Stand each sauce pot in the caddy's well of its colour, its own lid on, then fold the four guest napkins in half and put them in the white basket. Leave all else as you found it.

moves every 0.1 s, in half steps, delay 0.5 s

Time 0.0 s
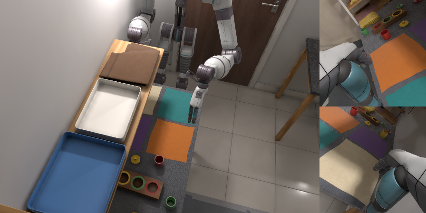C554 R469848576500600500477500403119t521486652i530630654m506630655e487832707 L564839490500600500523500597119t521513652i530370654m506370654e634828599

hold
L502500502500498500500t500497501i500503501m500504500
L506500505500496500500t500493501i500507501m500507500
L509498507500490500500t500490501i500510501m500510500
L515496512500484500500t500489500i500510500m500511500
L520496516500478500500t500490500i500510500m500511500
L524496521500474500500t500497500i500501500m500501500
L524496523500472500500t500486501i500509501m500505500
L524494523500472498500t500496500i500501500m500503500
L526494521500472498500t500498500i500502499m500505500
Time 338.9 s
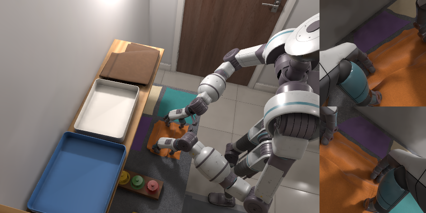C554 R538871483499600500403499523056t521520653i530596655m506596655e632812572 L524871437499600500596501472053t521479653i530405654m506405654e634833355

Ri500494500m500495500 Li500504500m500505500
Rt501506500i500494500m500495500 Lt501500500i500504500m500505500
Ri500494500m500495500 Li500504500m500505500
Rt501507500i500493500m500495500 Li500504500m500505500
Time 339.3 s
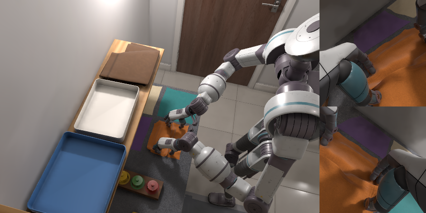C554 R539871483499600500403499523049t521522653i530591655m506591655e632812572 L524871437500600500596500471047t521477653i530409654m506410654e634833355

Rt500508500i500493500m500495500 Li500504500m500505500
Ri500493500m500495500 Li500504500m500505500
Rt500509499i500492499m500495500 Li500504500m500505500
Rt500510499i500492499m500495500 Li500504500m500505500
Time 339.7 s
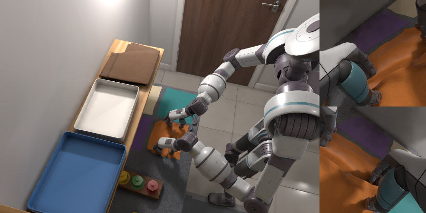C554 R539871483499600500403499523043t521521654i530584655m506585655e632812572 L524871437500600500596500472042t521477653i530414654m506416654e634833355

Ri500493499m500495500 Lt500499500i500504500m500505500
Rt501509500i500495500m500495500 Li500504500m500505500
Rt501509500i500496500m500495500 Li500504500m500505500
Rt501510499i500495500m500495500 Li500504500m500505500
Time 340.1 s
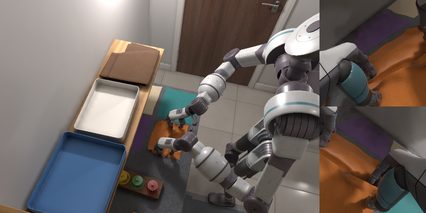C554 R539871483499600500403499523033t521524654i530576655m506579655e632812572 L524871437499600500596501471037t521478653i530419654m506422654e634833355

Rt501511499i500495500m500495500 Li500504500m500505500
Rt500511499i500495500m500494500 Li500505500m500505500
Rm500494499 Li500505500m500505500
Rt500510499m500494499 Li500505500m500505500
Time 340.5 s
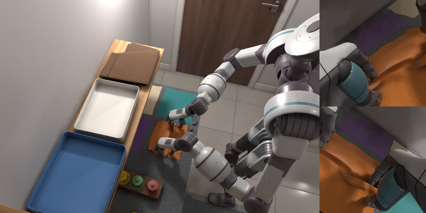C554 R539871483499600500403499523022t521528654i530568654m506573655e632812572 L524871437499600500596501471031t521478653i530424654m506428655e634833355

Rt500510499m500496500 Li500505500
Rt500510499 Li500505500
Rt500510499 Li500505499
Rt500511499 Lt501489500m500502499
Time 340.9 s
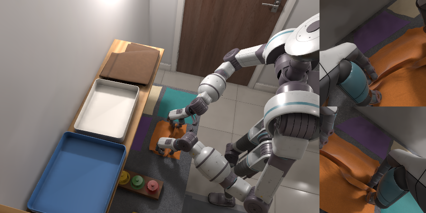C554 R539871483499600500403499523010t521535654i530563655m506566655e632812572 L524871437499600500596501471026t521478653i530429655m506434655e634833355

Rt502516496i500494498m500496498 Lt502477497i499510496m500506497
Rt503527490i499486494m501492495 Lt503466492i499515493m501509495
Rt504536485i498480491m501489494 Lt503466490i499518492m501508495
hold
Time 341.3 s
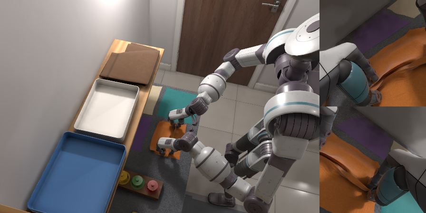C554 R539871483499600500403499523000t521540654i530559654m506561655e632812572 L524871437499600500596501472021t521478653i530435655m506439655e634833355

Li499515493
Rm501493496 Lt502474492i499515493
Lt502473491
hold
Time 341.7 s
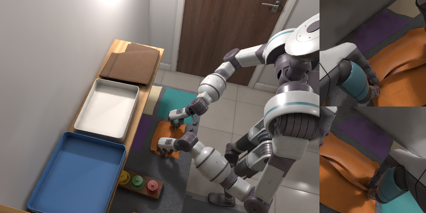C554 R539871483499600500403499523000t521542655i530559654m506560654e632812572 L524872437499600500596501471000t522463652i529443652m506443653e634833355

Lt502473491
hold
R498506502 L498502498
R498504502e498496504 L498498498t502473490
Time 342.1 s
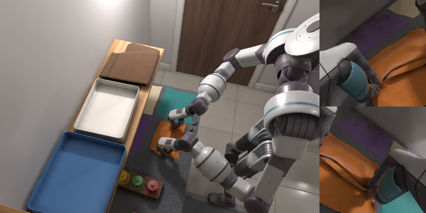C554 R538871483499600500403499523000t521543654i531558654m505557653e632812572 L524872437499600500596501472000t522462652i530444652m506444652e634833355

R498496502 L496492500
R500490502 L496486500
R502482500 L500480500
R502478500 L502476498
R500476500500500502500 L502476498502500500500
R498478500 L502478498
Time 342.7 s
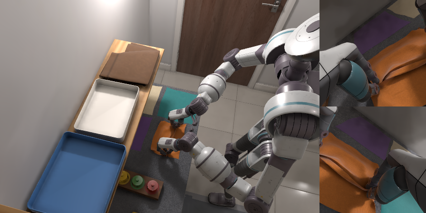C554 R538871483499600500403499523000t521544654i531558654m505557653e632811572 L524871437499600500596501472000t522461652i530444653m506444652e634833355

R498480502500500502500 L504480498502500502500
R498482500498500502500 L502482500504498502500
R500488500498500502500 L502488500
R500494500 L502494500
